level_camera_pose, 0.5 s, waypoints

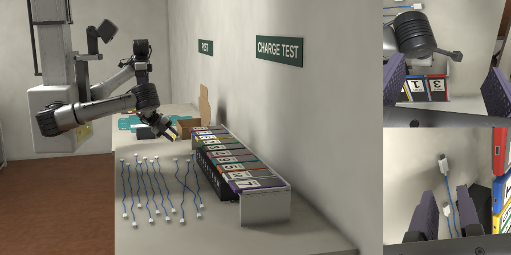R -103 515 2034, 72 70 4, 70 -72 4, 25. L -241 265 2090, 0 100 0, 5 0 100, 94. Base. Camera 613, -1 23 97, 100 3 0
R474629759572570504570428504025 L440566772500600500505500600094 B500500500

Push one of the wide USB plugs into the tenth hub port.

R482641760572570505569428504025
